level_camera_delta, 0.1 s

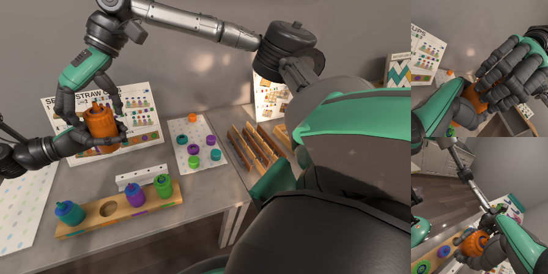R -236 225 305, -4 100 -2, -72 -4 -69, 67, tips 15 6 124, 21 88 126, 4 88 126, -13 88 122, -27 87 109. L -207 280 308, 99 9 -7, -6 -3 -100, 12, tips 16 -27 123, 22 -60 124, 5 -48 121, -12 -54 119, -27 -67 108. Base. Head -44 42. Camera 612, 1 68 73, 100 -1 0

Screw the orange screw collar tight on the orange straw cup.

R501500502501448501501t500500500i500500500m500500500r500500500l500500500 L500501497500510501488t501474492i499510497m500501500r500502499l501501500 B500500500 E501500
